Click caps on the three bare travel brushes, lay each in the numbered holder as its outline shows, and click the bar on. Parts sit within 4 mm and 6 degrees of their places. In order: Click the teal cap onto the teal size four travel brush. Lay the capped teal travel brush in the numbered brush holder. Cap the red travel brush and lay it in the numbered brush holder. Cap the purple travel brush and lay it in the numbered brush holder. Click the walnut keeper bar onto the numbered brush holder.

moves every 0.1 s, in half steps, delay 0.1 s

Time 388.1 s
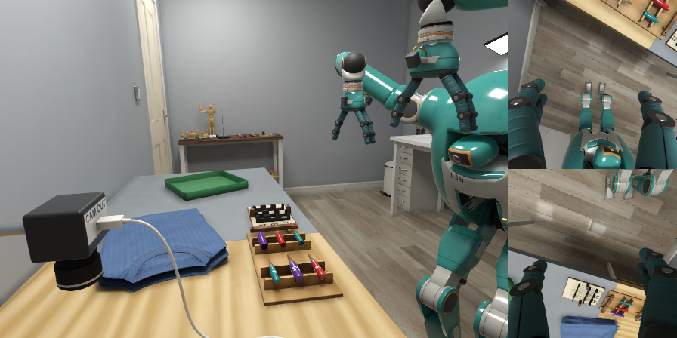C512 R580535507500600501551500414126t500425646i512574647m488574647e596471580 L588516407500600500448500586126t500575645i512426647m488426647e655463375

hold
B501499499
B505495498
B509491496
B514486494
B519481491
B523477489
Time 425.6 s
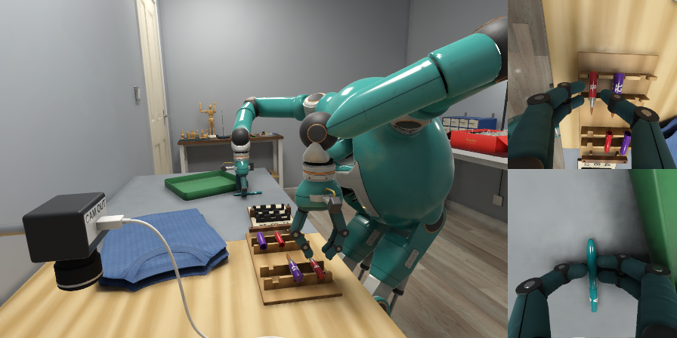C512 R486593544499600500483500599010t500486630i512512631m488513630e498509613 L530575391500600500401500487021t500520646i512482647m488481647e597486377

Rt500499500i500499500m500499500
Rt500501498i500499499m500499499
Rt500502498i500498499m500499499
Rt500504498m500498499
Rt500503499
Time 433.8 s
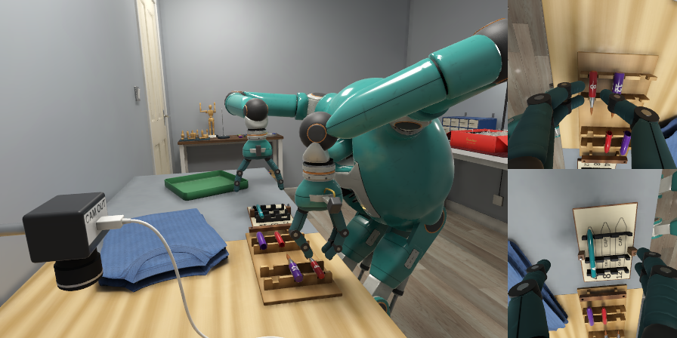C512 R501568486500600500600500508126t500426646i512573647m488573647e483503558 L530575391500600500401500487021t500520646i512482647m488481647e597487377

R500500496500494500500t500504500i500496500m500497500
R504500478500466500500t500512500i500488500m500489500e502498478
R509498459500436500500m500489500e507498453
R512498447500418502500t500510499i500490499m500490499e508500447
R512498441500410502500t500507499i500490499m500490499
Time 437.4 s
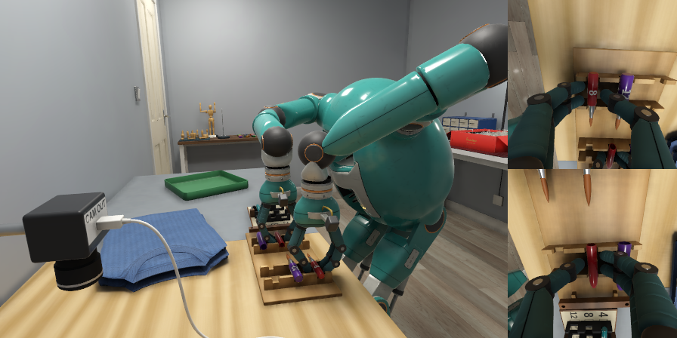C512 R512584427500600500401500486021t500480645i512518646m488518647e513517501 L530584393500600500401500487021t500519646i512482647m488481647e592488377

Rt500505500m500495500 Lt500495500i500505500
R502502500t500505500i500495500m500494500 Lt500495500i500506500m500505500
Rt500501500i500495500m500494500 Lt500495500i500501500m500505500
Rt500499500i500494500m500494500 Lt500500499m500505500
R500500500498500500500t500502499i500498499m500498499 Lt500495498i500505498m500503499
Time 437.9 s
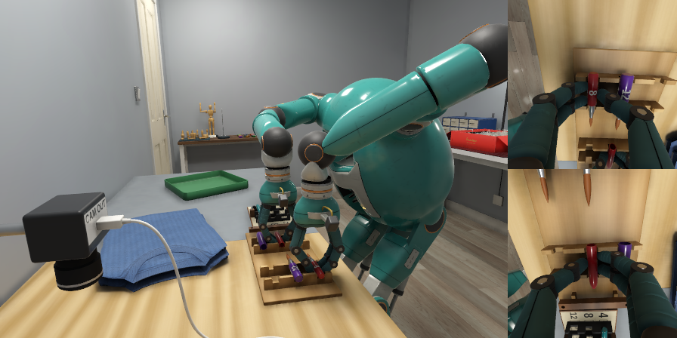C512 R512584427500600500401500487012t500485646i512514647m488514648e514517501 L530584393500600500401500487011t500514646i512486648m488486647e592488377

R500498502482500497500t500510496i500494497m500493497 L500498500t500488494i500512495m500509496
R498494504466500494500t500518492i500489494m500488494 L500494500t500480491i500517493m500514493
R498478506476502494500t500519492i500486494m500486494 L498478502500502502500t500479490m500515493
R502460504500504496500m500486494 L496462502498504506500i500516493
R515454511519512483500 L489456509498514522500
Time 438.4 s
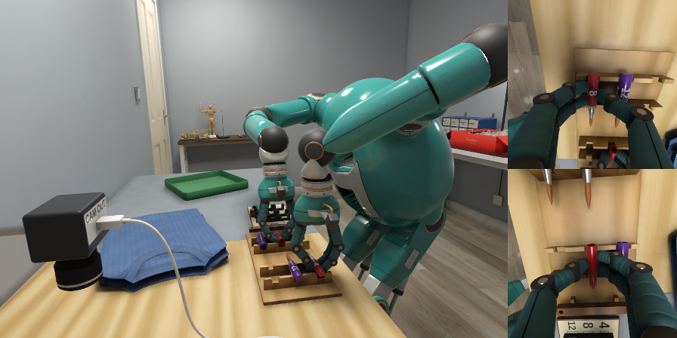C512 R512581427503599484401501487008t500488645i512513646m488513647e504516510 L529581393499600500401499488008t500513645i512488647m488488646e595488377

R526458524526524464500t500517492i500486494m500485493 L477460518499528544500
R528466526519532455500i500485494 L469466522500534554500
R521470519511534453500t500518491i500484493m500484493 L469470522502536554500
R517474507503536458500 L465476522505538550500
R516480495495540462500 L462482525509542543500
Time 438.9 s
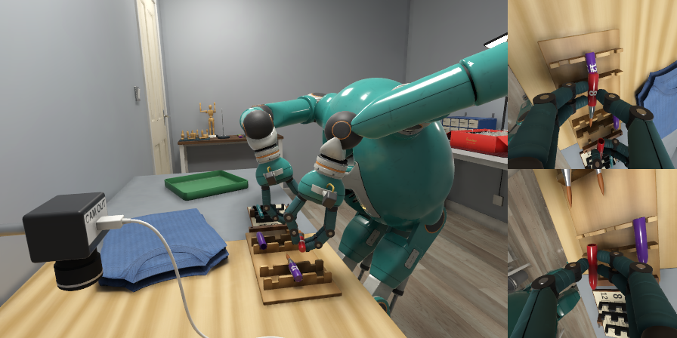C512 R519571432535593493408536515008t500488645i512513646m488512647e503518511 L521571398458591507411458514008t500513645i512488647m488488646e614491377

R511488487494540472500 L460490527510542531500
R507494483495540482500 L458494527507540520500
R505498488495528492500 L469498518505528510500
R502500496498512498500 L486500507502512504500
L498500500500504502500
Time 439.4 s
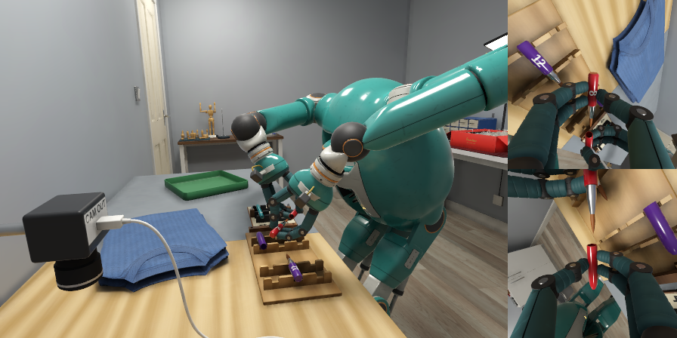C512 R522568429547585475425553539008t500488645i512513646m488512647e498522518 L512568405446579529430438536008t500513645i512488647m488488646e610491376

R500500500
hold
hold
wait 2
L502500500
hold
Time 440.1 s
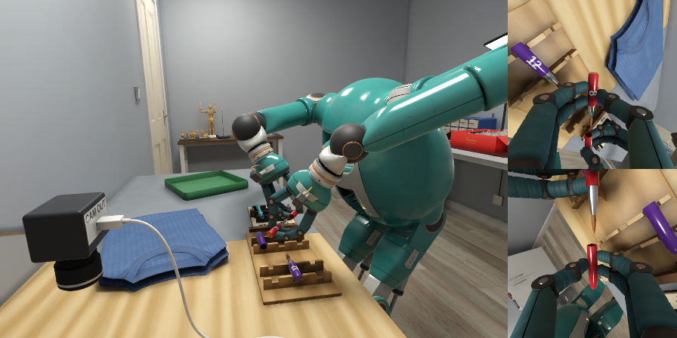C512 R522568429546585475425553540008t500488645i512513646m488512647e498522518 L512568405445579529431438537008t500513645i512488647m488488646e610491376

hold
R496502498496502502500 L502500504
R494502496492502503500t500517492i500485493m500485493 L505500508t500482491i500515494m500514494
R487502487494502502500t500516493i500486494m500486494 L509500517t500483492i500514494m500513494
R484500473t500515493 L514500527t500484493i500513495m500512495
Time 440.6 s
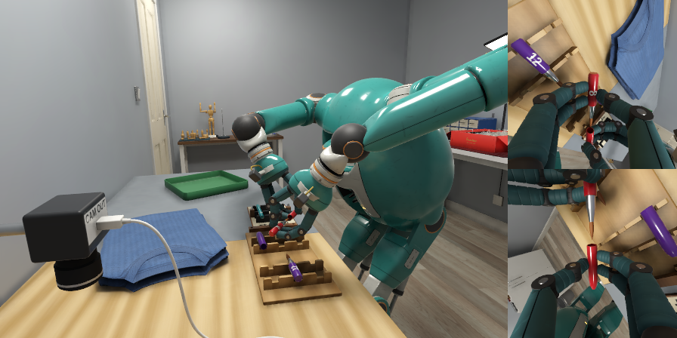C512 R520569428545585472424553539008t500488645i512513646m488512647e498523518 L513568407445579529431438537008t500513645i512488647m488488646e611491376

R486500469i500487495 L514502527
R490500475t500514494m500487494 L512500523t500485493
R493500486i500488495 L507500514i500512495m500511495
L502500506
Rm500487495
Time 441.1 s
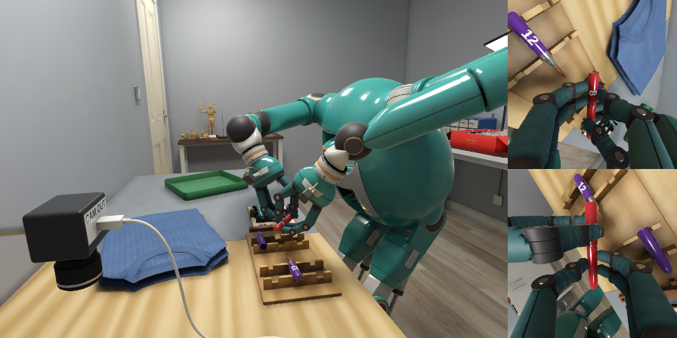C512 R518569422545585472424553539008t500487645i512513647m488512647e502521513 L515568412445578529431438537008t500513645i512488647m488487646e613491376

hold
Lt500489496i500509497m500509497
Lt500496499i500503499m500503499
Lt500501500i500499500m500499500
Lt500502500i500498500m500498500
Lt500503500i500497500m500497500
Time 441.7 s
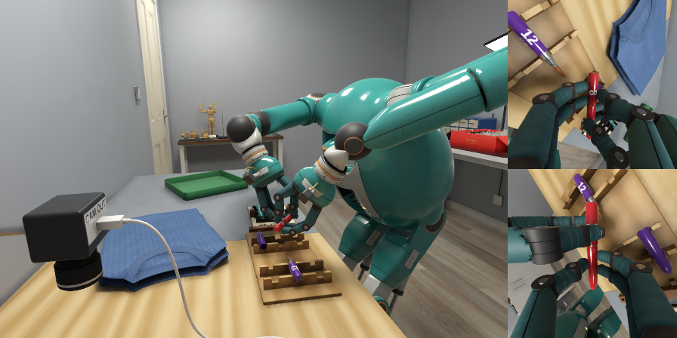C512 R518569422545585472424553539008t500487645i512513647m488513647e502521513 L515568412445578529431438537012t500515646i512486647m488486647e613491376

Lt500504500i500496500m500496500
Lt500504500i500496500m500496500
hold
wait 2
L502496498
R498500504 L512478495
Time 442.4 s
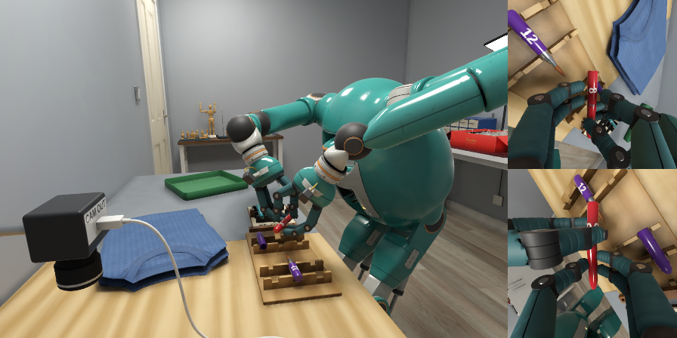C512 R518569422545585472424553539008t500487645i512513647m488513647e502521513 L516568412445579529431438537021t500520646i512481647m488481647e613491376

R493500513498500502500 L518460497500500498500
R475500542493502511500 L492454525498500494500
R457500573485504519500 L458456555495502488500
R444502590481504521500 L435460575495502486500
R444500594481504521500 L429462579497502486500e382458508
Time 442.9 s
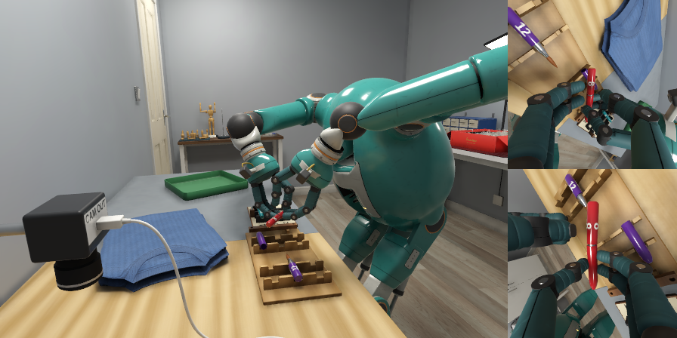C512 R511569434535587464420548536008t500487645i512513647m488513647e490522532 L512558419451582528427443539021t500520646i512481647m488481647e604488376

R451500596482504523500 L431466581497502486500e377456521
R451502596482506525500 L434466583495502486500e376456535
R449506596482508525500 L436472587495504484500e379460547
R448502592480508525500 L436472589495504484500e386462556
R452504588478508528500 L442480590495504484500e390472564
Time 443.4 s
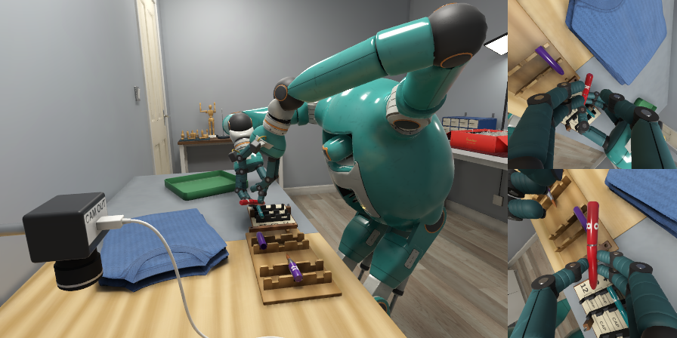C512 R496569459512584447412534534008t500487645i512513647m488513647e483523568 L494550441463590525421456543021t500520646i512481647m488481647e571476387

R456506581478510528500 L450484588495504484500e401478569
R463508571480510523500 L459490577495504486500e418484566
R468506558481508521500 L467492566495502488500
R464508561480510523500 L465498571495502486500
R459512571476514528500 L460502583495504482500
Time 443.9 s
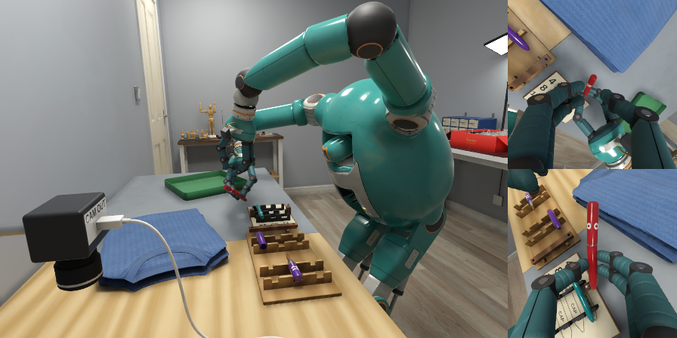C512 R485571479488572432409519537008t500487645i512513647m488513647e489526596 L482546462477595520417470547021t500520646i512481647m488481647e548472406

R457516575474516528500t500513495 L460506589495506480500
R459518571474516528500 L462508585493506482500
R462518565476516528500 L463510579493504484500
R466516561476516526500e577566567 L467512574495504484500
R472516552479514521500e588592552 L472514564495504486500
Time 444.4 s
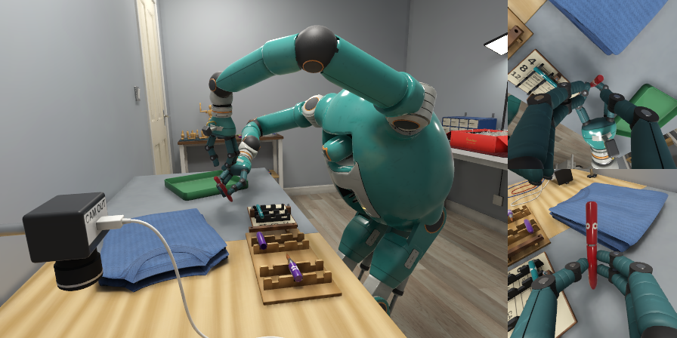C512 R474574498462548421412506547008t500487645i512513646m488512647e507538619 L472548485494599515416487553021t500520646i512481647m488481647e530479432

R473518548481512517500e599610535 L476514556495504488500
R473518546481514517500e604608521 L477512550495502490500
R475518546483514517500e601596509 L477512548495502490500
R481514537487512513500e582572500 L483510541495502490500
R489508521492506507500 L492508523
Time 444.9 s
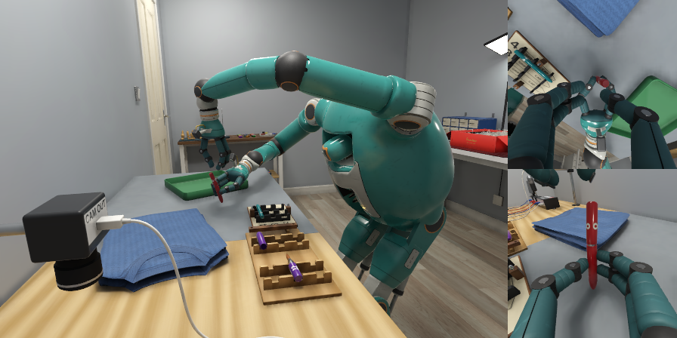C512 R467578510446527420417500556008t500487645i512513646m488512647e532562624 L466552500506599510417499556021t500520646i512481647m488481647e523488454

R496502504
hold
R500500498500502500500
hold
hold
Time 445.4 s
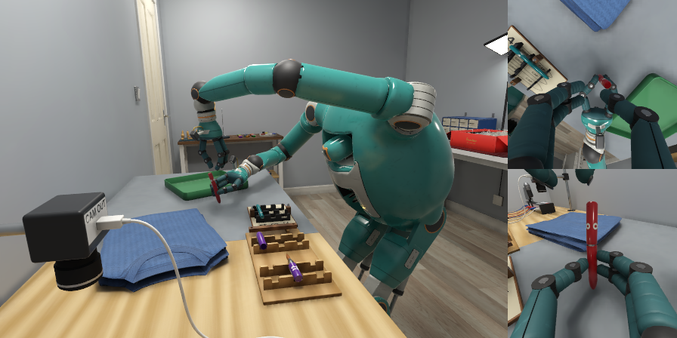C512 R466578512444524421418500558008t500487645i512513646m488512647e534564624 L465552502507599509417501556021t500520646i512481647m488481647e523488456

hold
R502510500 L492514499
R502518500 L486530499
R500520500e512516493 L488536501
R498514500e512516493 L492528501
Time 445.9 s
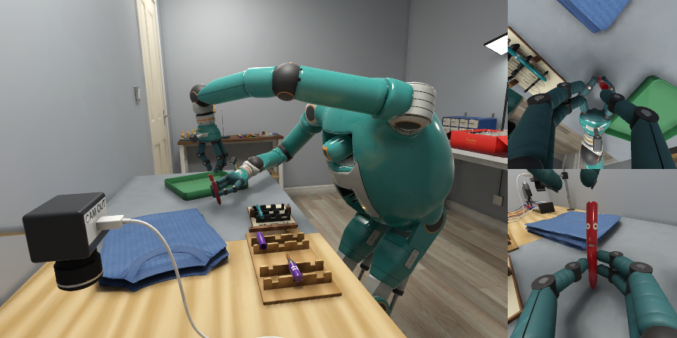C512 R466581512444524421418500558008t500487645i512513646m488512647e536566623 L463556501507599509417501556021t500520646i512481647m488481647e522492458

R500508500 L498522502
L500514504
L502512504
L504516504
Lt500502501
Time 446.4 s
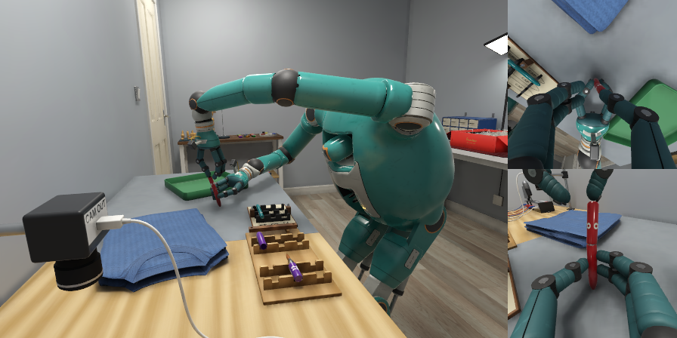C512 R466582512444524421418499558008t500487645i512513646m488512647e536567622 L462560502506599510417500555020t500518645i512481647m488481647e522494458

L504514502t500503501
hold
Lt500504502
Lt500504502
hold
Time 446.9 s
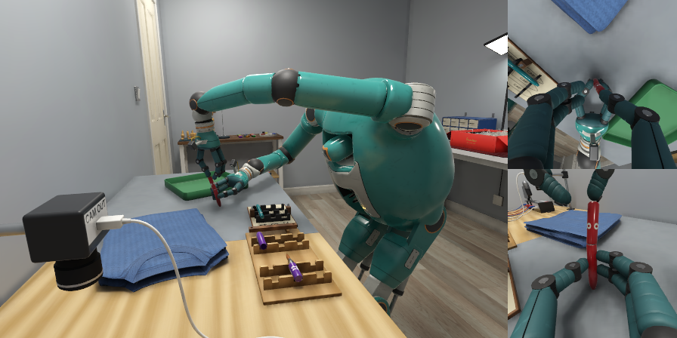C512 R466582512444524421418499558008t500487645i512513646m488512647e536567622 L462560502506599510417499555020t500518644i512481647m488481647e522494457

L508514503t500504502
L512514503t500504502
L512516503t500504502
L512518505
L510522505
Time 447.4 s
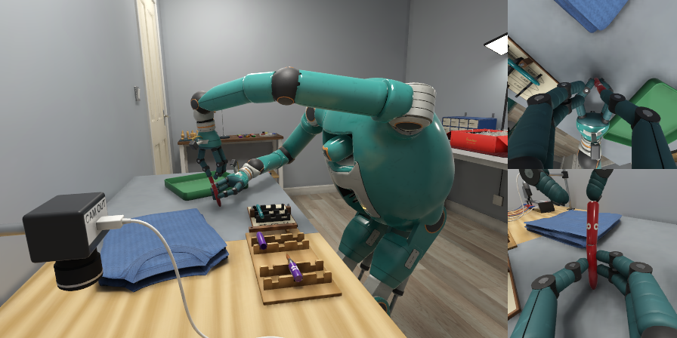C512 R466582512444524421418499558008t500487645i512512646m488512647e536567622 L463560502505599510417499555022t500520645i512481647m488481647e522493456

L510524503t500503502
L508524503
Lt500504503
Lt500505503
hold
Lt500506503
L508526505
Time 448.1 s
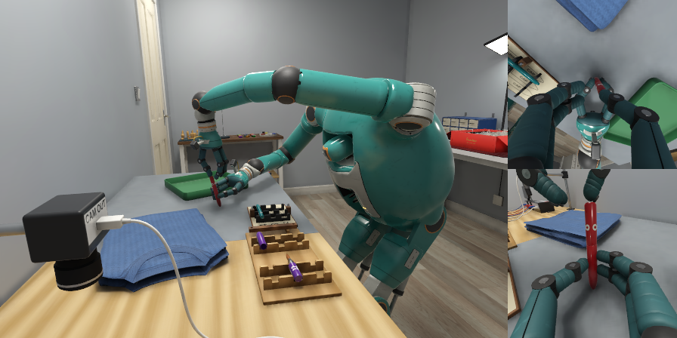C512 R466582512444524421418499558008t500487645i512513646m488512647e536567622 L464560502505599511416498555020t500518645i512481647m488481647e522492455

Lt500507503
L508524505
L506518504
L502506500
L500492498t500507503
R500504500 L498480496t500505502
L496474494t500499500
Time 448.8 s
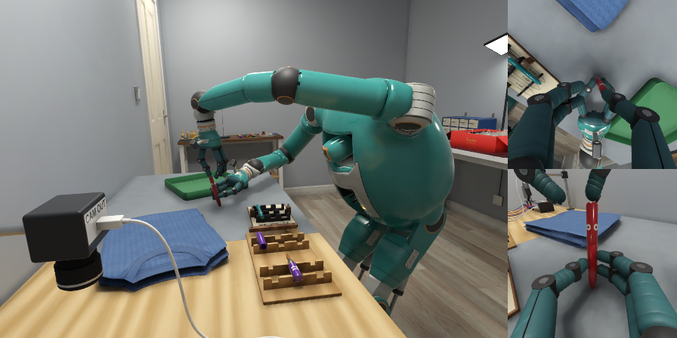C512 R466582512444524421418500558008t500487645i512513646m488512647e536567622 L463558502507599510417500556026t500525648i512481647m488481647e522492457

L496482496t500496498
Lt500495498
hold
Lt500498499
R500502500 L502498498
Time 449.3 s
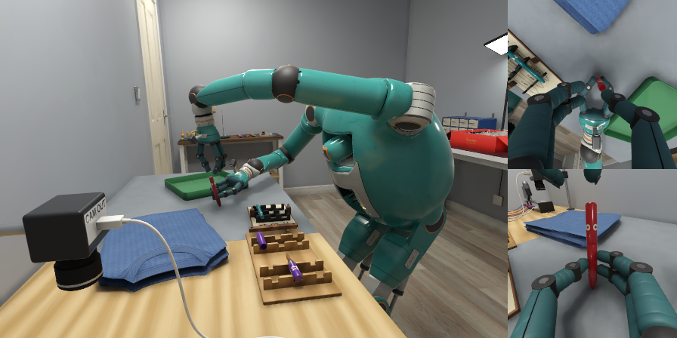C512 R466582512444524421418500558008t500487645i512513646m488512647e536567622 L463555501507599509417501556022t500521646i512481647m488481647e522492457

R500492500 L514478495
R502480498502498498500e490490503 L527454488
R506470494510494493500e468472506 L546438469500494502500
R511468487521490488500e446454506 L560444444498486502500e538424409
R515468481531486484500e426436499 L562476411496478502500e545436395
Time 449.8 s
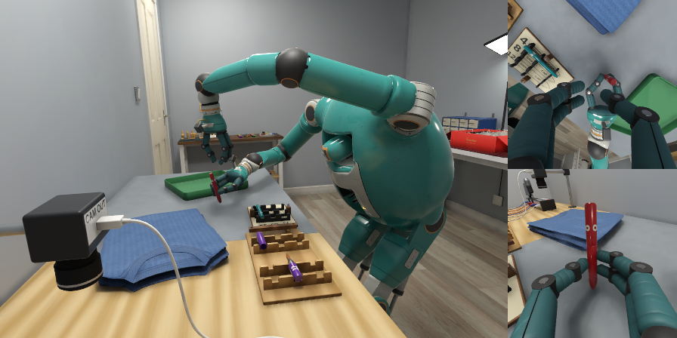C512 R467577510448533421416499555008t500487645i512513646m488512647e530561624 L472544494505599509414500551022t500520646i512481647m488481647e528478443

R518470477539482481500e409416488 L559512392496470500500e550460390
R522478474545480483500 L554532382496470500500e551478392
R524484474549478485500 L552530382496474500500e555486402
R526484474551476486500 L554528382496478500500e560492408
R530484472553476488500 L552526384496478500500e564494415
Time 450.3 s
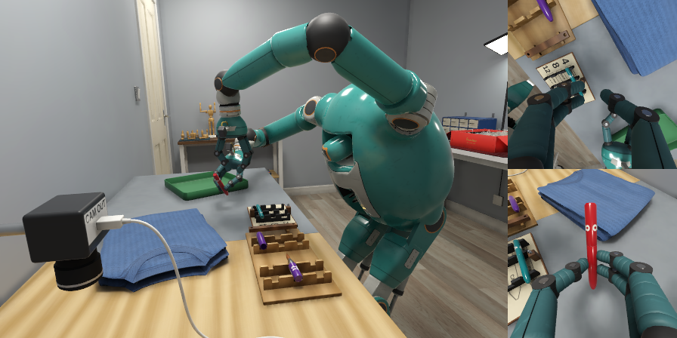C512 R473572504470570436407493536008t500487645i512513646m488512647e505541615 L487549463502600507404500528022t500520646i512481647m488481647e542471414

R540484465554476492500 L552528380496478500500
R546488465552476496500t500514494i500489496m500488495 L552528382496480500500
R555488462552476500500 L554528380496482498500
R564488463550476505500e449460371 L552526382496482498500e576512439
R574490465542478505500 L552526380496480500500e580512444
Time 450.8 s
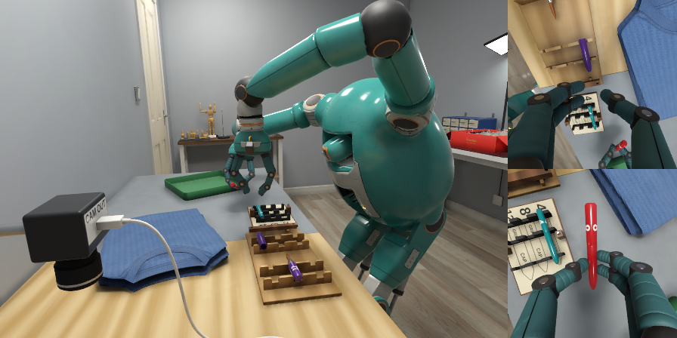C512 R487569495483594472402484509008t500487645i512513647m488512647e487531583 L502557430501600504400500508022t500520646i512481647m488481647e563473393

R580494464534484506500e478464383 L552524382496480500500e581518450
R576508469528486506500e487454397 L552526382496482498500e577524457
R566520471524488504500e494452410 L552530384496482498500e574526463
R555528478518490503500e501464426 L547540394496482500500
R543532483512492503500e504490444 L540552411496486500500e548538475
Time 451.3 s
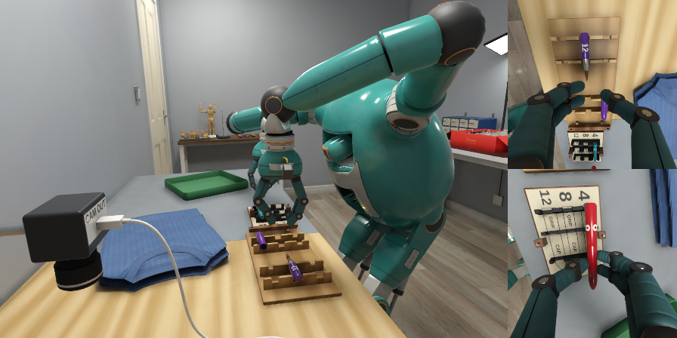C512 R506572488480598495403479491008t500487645i512513647m488512647e483520557 L516565399500600502400500491022t500520646i512481647m488481647e583480381

R523536490506496502500e506512470 L524556444498492500500
R508534495 L508550477
R500520500 L500530496
hold
R500500500
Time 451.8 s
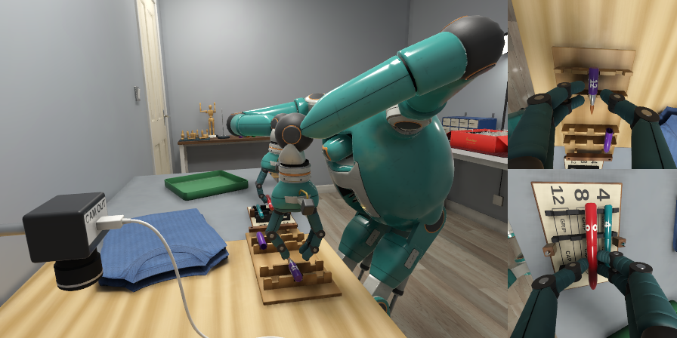C512 R509578487479598497403479488008t500487645i512513647m488512647e484523553 L519576391500600501401500487022t500520646i512481647m488481647e585484379

hold
hold
R502516500498496500500
R502532500496494498500
R502534500
R500526500
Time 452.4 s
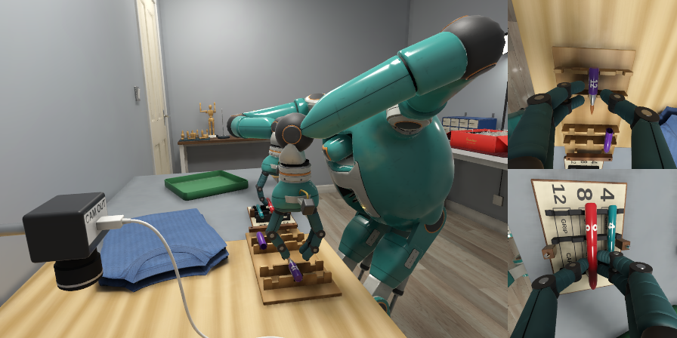C512 R510583487480598495403479486008t500487645i512513647m488512647e484526554 L519576391500600501401500487022t500520646i512481647m488481647e585484379

R500514500
hold
hold
Rt500511495i500491496m500491496
Rt500504499i500497499m500497499
Rt500499500i500501500m500501500
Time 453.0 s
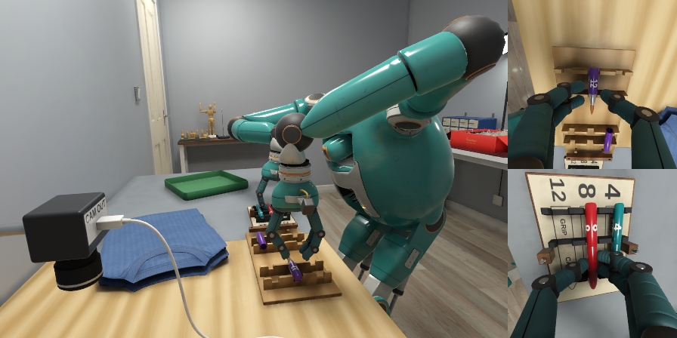C512 R510585487480598495403479486009t500487645i512513647m488513647e485527554 L519576391500600501401500487022t500520646i512481647m488481647e585484379

Rt500498500i500502500m500502500
Rt500497500i500503500m500503500
Rt500496500i500504500m500504500
hold
Ri500502500
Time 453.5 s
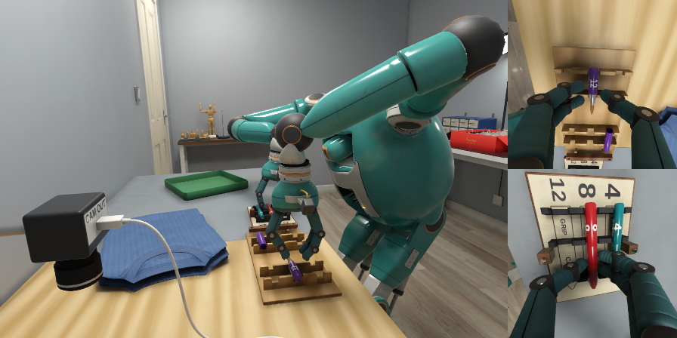C512 R510585487480598495403479486017t500483646i512517647m488516647e485527554 L519576391500600501401500487022t500520646i512481647m488481647e585484379

hold
hold
R502496500
R506474496
R507450481
R498450438502500494500
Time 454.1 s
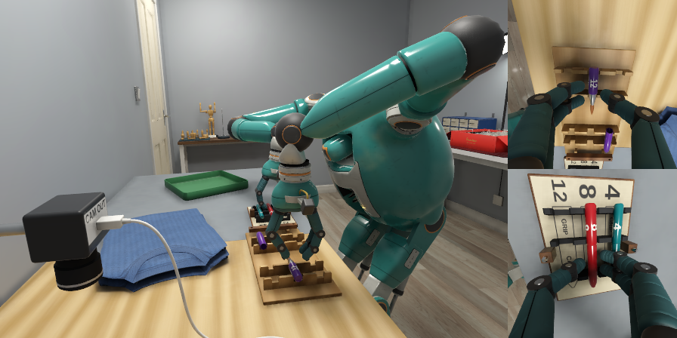C512 R510581486480598495403479486019t500482646i512518647m488518647e484524552 L519576391500600501401500487022t500520646i512481647m488481647e585484379

R486460391503500490500
R481468367503500488500
R480472363503500486500
R481476375503500488500
R484478389501500490500
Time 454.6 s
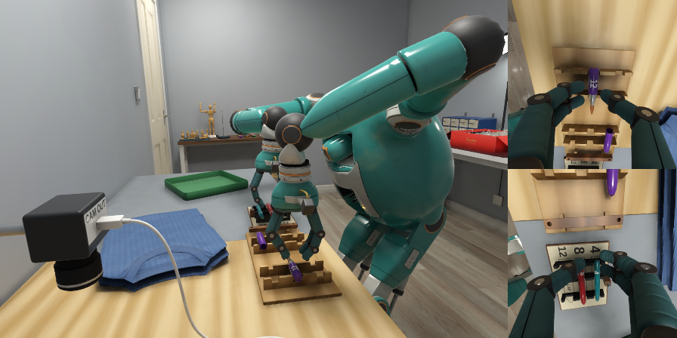C512 R506571455491600498401491486019t500482646i512518647m488518647e493518525 L519576391500600501401500487022t500520646i512481647m488481647e585484379

R485484401499500492500
R486494419500500494500
R489502433500500494500
R489504435500500494500
R490514447
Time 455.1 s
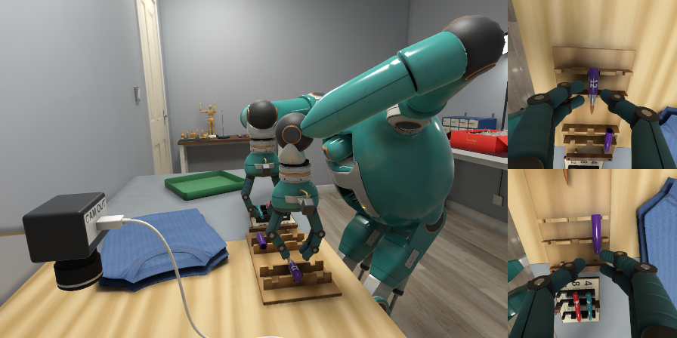C512 R502569432499600500401499486019t500482646i512518647m488518647e510513504 L519576391500600501401500487022t500520646i512481647m488481647e585484379

R494536466500500500500
R495542484
R498524494
hold
hold
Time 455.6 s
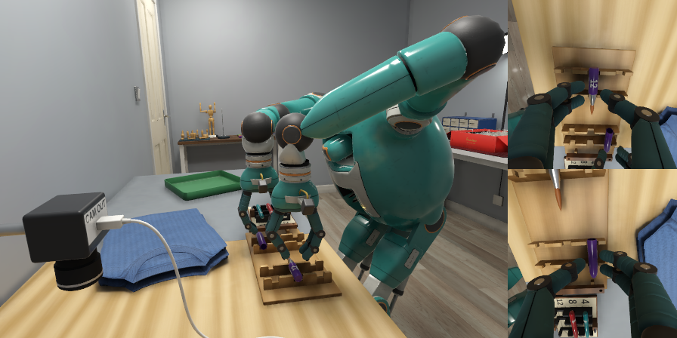C512 R501575425500600500401500486019t500482646i512518647m488518647e517515498 L519576391500600501401500487022t500520646i512481647m488481647e585484379

R498520500t500497500i500502500m500502500 L498520500500498500500t500501500i500499500m500498500
R498538502 L496540498
R498542502 L496544498m500499500
R500532500 L498534500
R502518500500500498500 L502518500
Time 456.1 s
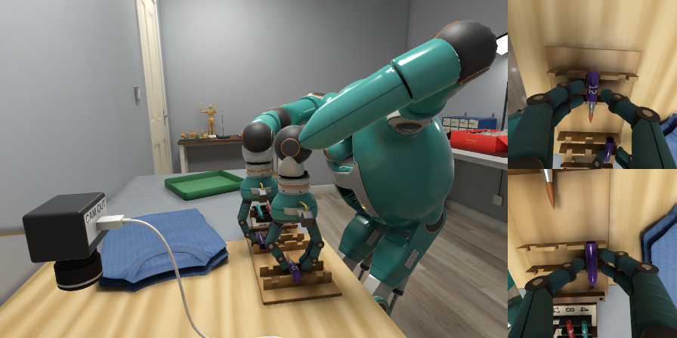C512 R501583426499600500401499486024t500479646i512520647m488520647e518519498 L518583391500600501401500486024t500521646i512481647m488480647e582487379

hold
Rm500501500 L500500500
Rm500501499
Rt500505500i500496500m500495500 Lt500495500i500505500m500504500
Rt500506500i500495500m500494500 Li500506500m500505500
Ri500495500m500495500 Lt500495500i500506500m500505500
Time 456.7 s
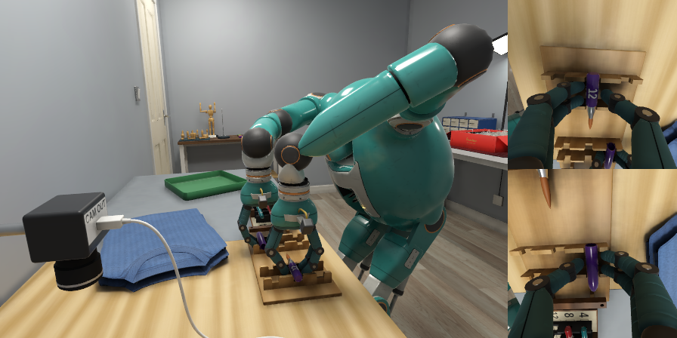C512 R501584426500600500401500486019t500482646i512518647m488518647e518520498 L519584391500600501401500486018t500518646i512483647m488482647e581487379

Rt500506500i500494500m500493500 Lt500495500i500507499m500505500
Rt500503499i500494499m500493499 Lt500495500i500501499m500505500
Rt500501499i500493499 Lt500496498i500505498m500503499
Rt500505498i500496498m500495498 Lt500489495i500510496m500508497
Rt500514495i500491496m500490496 Lt500482491i500517494m500514494
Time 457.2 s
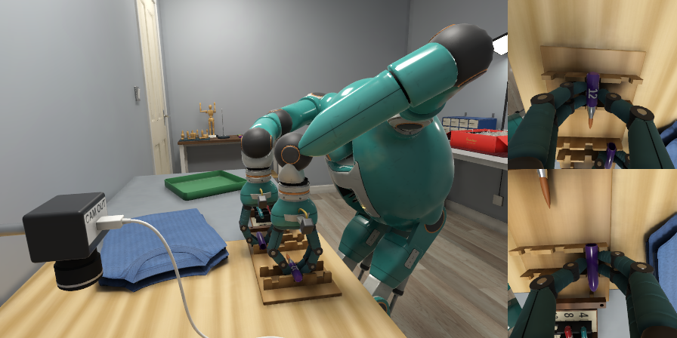C512 R501584426500600500401500486013t500484646i512514647m488514648e518520498 L519584391500600501401500486013t500515646i512485647m488485647e581487379

Rt500521491i500486494m500485494 Lt500480490i500518493m500516493
Rt500522489i500484493m500483492
R500500498498500500500t500520490i500483493
R498498500488500499500m500482492 L500498500
R498494504476500498500 L500496500
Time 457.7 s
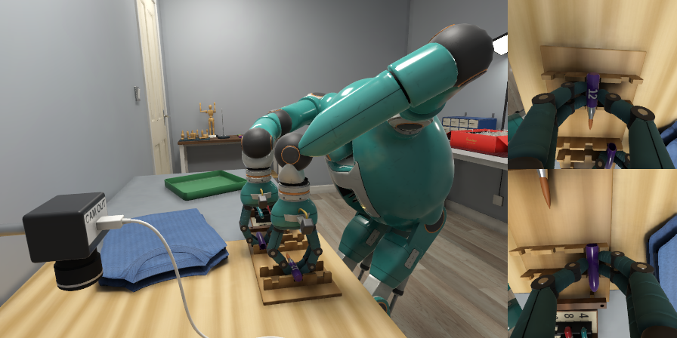C512 R501584425500600496401500486011t500487645i512515647m488514647e515521501 L519584391500600501401500486011t500514645i512486647m488486646e582487379

R496492506470500496500 L500494502
R498480506484502495500 L498482504498502502500
R504464506506504494500 L498464504498504506500
R519456517519512481500 L493456515499514520500
R535462540525526462500 L484460531499530540500
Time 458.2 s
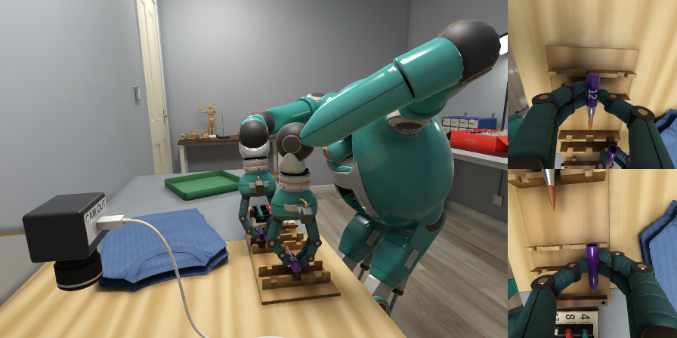C512 R503577428508599489401507491010t500487645i512515647m488514647e506520508 L518578393493600500401493491011t500514645i512486647m488486646e587486378

R537468548521534450500 L477466544499538550500
R533472542510536447500 L475470546502540552500
R530476530501540450500 L473478546505542548500
R528482522493544458500e461560567 L471484550509546541500
R525488516492546470500 L468488552510546531500
